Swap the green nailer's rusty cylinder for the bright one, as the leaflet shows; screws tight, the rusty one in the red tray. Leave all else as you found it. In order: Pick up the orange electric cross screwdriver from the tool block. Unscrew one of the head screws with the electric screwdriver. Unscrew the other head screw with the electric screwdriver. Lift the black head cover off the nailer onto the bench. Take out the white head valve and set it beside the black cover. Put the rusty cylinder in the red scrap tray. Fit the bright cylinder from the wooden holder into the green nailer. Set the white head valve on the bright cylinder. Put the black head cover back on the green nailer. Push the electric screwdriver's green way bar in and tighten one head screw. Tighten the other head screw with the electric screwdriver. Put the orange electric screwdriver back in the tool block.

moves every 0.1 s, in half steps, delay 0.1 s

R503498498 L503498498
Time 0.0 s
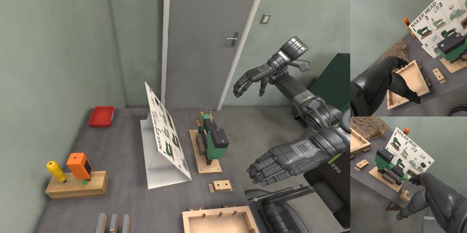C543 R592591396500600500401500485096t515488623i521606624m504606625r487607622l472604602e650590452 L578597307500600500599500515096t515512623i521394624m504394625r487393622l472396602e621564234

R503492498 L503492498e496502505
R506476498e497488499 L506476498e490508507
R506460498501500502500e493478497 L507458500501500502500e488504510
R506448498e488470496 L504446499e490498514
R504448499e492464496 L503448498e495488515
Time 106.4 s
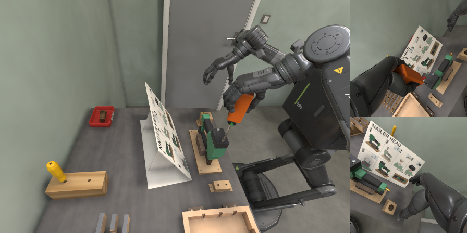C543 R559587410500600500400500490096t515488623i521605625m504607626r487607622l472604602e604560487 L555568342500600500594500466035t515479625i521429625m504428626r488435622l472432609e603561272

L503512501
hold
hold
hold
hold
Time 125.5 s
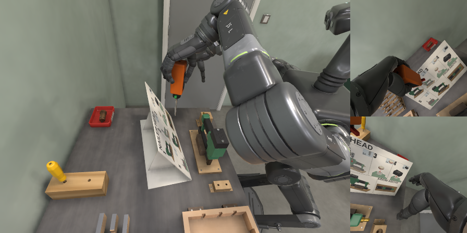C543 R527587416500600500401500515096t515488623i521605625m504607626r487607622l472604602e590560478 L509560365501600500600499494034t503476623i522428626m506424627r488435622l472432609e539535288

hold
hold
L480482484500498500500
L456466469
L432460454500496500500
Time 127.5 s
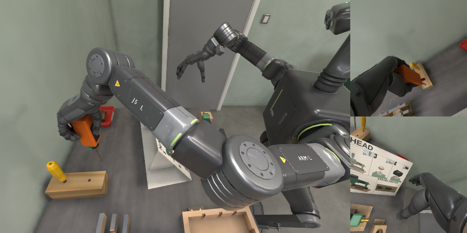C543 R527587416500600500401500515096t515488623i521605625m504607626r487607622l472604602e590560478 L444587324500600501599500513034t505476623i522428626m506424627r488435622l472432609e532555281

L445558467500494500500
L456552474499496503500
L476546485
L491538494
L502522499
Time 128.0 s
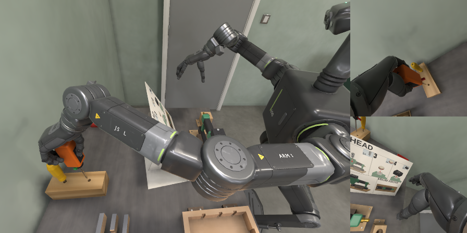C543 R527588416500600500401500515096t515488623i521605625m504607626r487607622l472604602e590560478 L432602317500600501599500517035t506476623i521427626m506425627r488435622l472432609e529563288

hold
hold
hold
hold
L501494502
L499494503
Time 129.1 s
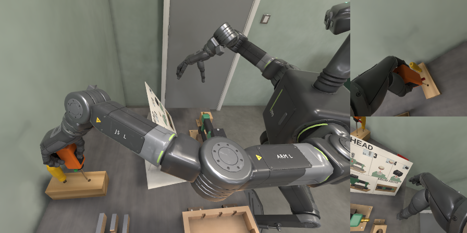C543 R527587416500600500401500515096t515488623i521605625m504607626r487607622l472604602e590560478 L431604317499600501599500517035t505476623i521427626m506425627r488435622l472432609e528565288

hold
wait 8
Lt512462485
hold
hold
hold
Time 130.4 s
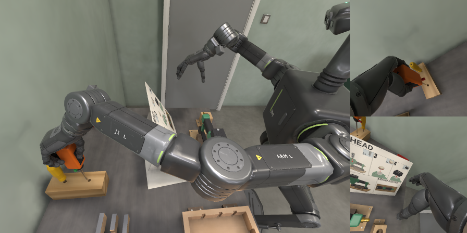C543 R527587416500600500401500515096t515488623i521605625m504607626r487607622l472604602e590560478 L431604317499600501599500517035t506476623i521427626m505425627r488435622l472432609e528565288

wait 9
L504496499
L507500500503498501500
L509504499t509462484
L507506500503500501500
L504506499
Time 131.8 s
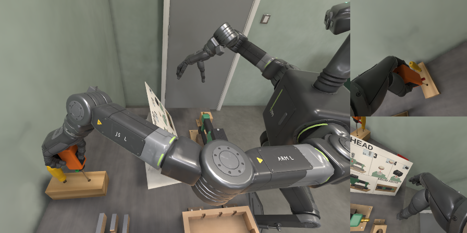C543 R527587416500600500401500515096t515488623i521605625m504607626r487607622l472604602e590560478 L432606317499600502598500517035t505476623i521427626m506425627r488435622l472432609e528566287

L504506502
L503506501
L503508501
L504508499
L504506499
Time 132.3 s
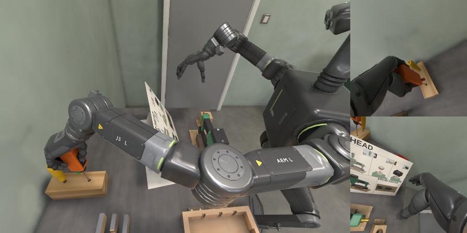C543 R527587416500600500401500515096t515488623i521605625m504607626r487607622l472604602e590560478 L432609317499600503599500517034t504476623i521428626m506425627r488435622l472432609e529567286

hold
hold
hold
Lt512462485
L503502501
L503522501
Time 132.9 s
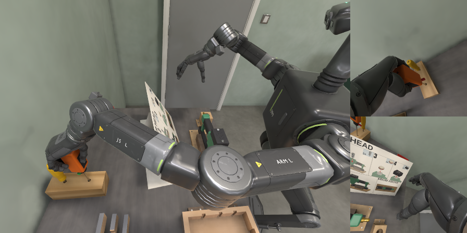C543 R527587416500600500401500515096t515488623i521605625m504607626r487607622l472604602e590560478 L432610317499600503599500517035t505476623i521427626m506425627r488435622l472432609e529568285

L503544501e497516502
L504564499
L503580498t513461485m499517495
L496578498
L499526498
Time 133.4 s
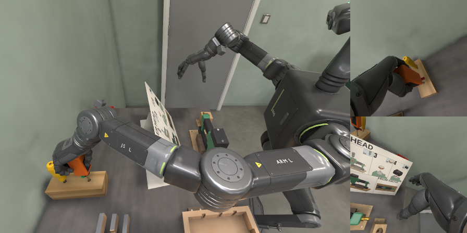C543 R527588416500600500401500515096t515488623i521605625m504607626r487607622l472604602e590560478 L432622317499600503599500517035t508477623i521427626m505425626r488435622l472432609e528573285

L507502500t509460484m500515495
hold
hold
Lt507460484
hold
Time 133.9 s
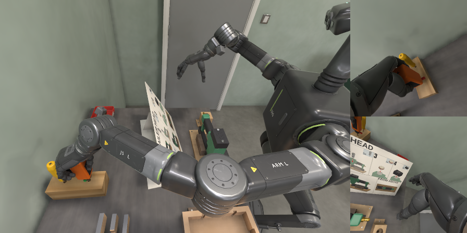C543 R527587416500600500401500515096t515488623i521605625m504607626r487607622l472604602e590560478 L433623317499600503599500517035t509477623i521427626m505426626r488435622l472432609e528574284

hold
L503500501t506469490i500519495m500512497
L502498499t502489498i500507499m500504499
Lt501501500i500499500m500499500l500499500
L503496501t501501500i499498500r500498500l500498500
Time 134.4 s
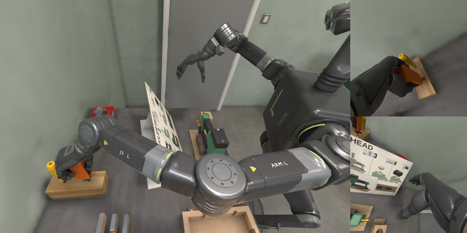C543 R527587416500600500401500515096t515488623i521605625m504607626r487607622l472604602e590560478 L432623317499600503599500517036t507478623i521427626m505425626r488435622l472432609e528574285

L503498501t501501500i500498500m500498500r500497500l500497500
L500496500t501502500i500498500m500498500r500496500l500497500
L499490498t502506500i500495500m500495500r500492500l500493500
L503478501t505511500i500491499m500491499r500488500l500488500
L503464501t505514501i500487500m499487499r500483500l500482500
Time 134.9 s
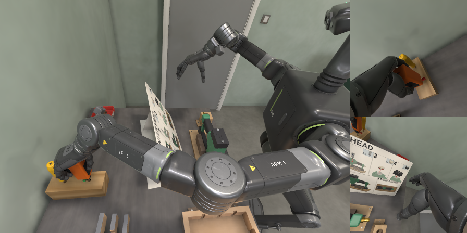C543 R527587416500600500401500515096t515488623i521605625m504607626r487607622l472604602e590560478 L432622317499600503599500517046t508483623i521422626m505420626r488428622l472426609e528574285

L503454501t505514501i500486500m499486499r500482500l500483498
L503442501i500492500m499492500
L503436501m500498499
L503422501m500502500l500497499
L507418500t501500500e500456514
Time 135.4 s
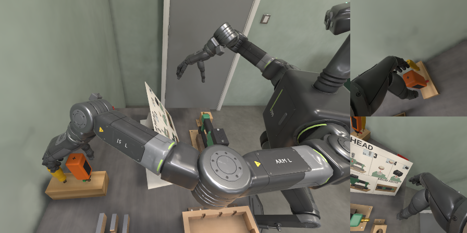C543 R527587416500600500401500515096t515488623i521605625m504607626r487607622l472604602e590560478 L432607317499600503599500517076t514498624i521408626m504407625r488408622l473410609e528567286

L532432498
L562452495
L574468489
L568472491
L543482496499500498500
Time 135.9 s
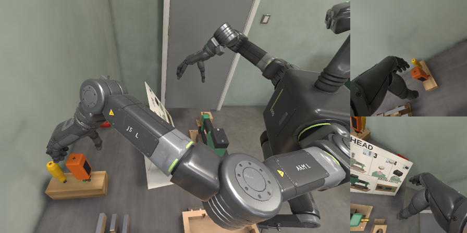C543 R527587416500600500401500515096t515488623i521605625m504607626r487607622l472604602e590560478 L444595316498600503599501517075t515498624i521408626m504408625r488408622l472407608e532561276

hold
hold
hold
hold
hold
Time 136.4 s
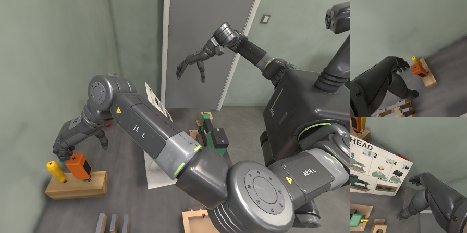C543 R527588416500600500401500515096t515488623i521605625m504607626r487607622l472604602e590560478 L447594316499600502599500517075t515498624i521408626m504408625r488408622l472407608e534560272

hold
L503496498
hold
hold
L503498501
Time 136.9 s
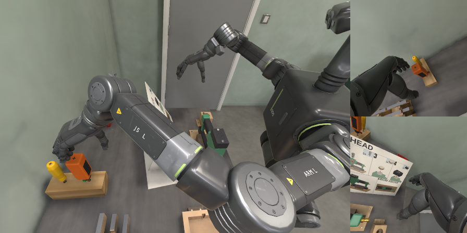C543 R527587416500600500401500515096t515488623i521605625m504607626r487607622l472604602e590560478 L447594316499600502599500517075t515498624i521408626m504408625r488408622l472407608e534560272

hold
hold
hold
hold
hold
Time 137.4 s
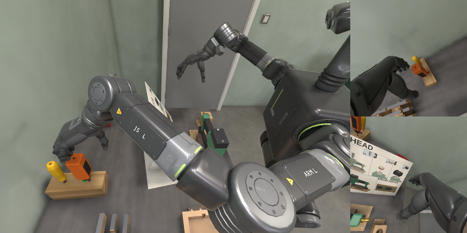C543 R527587416500600500401500515096t515488623i521605625m504607626r487607622l472604602e590560478 L447594316499600502599500517075t515498624i521408626m504408625r488408622l472407608e534560272

hold
hold
hold
hold
hold
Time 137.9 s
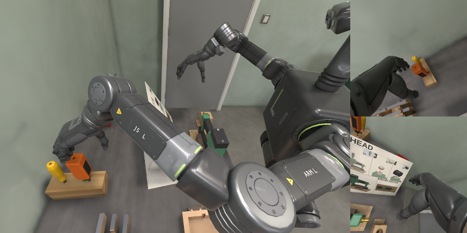C543 R527587416500600500401500515096t515488623i521605625m504607626r487607622l472604602e590560478 L447594316499600502599500517075t515498624i521408626m504408625r488408622l472407608e534560272

done
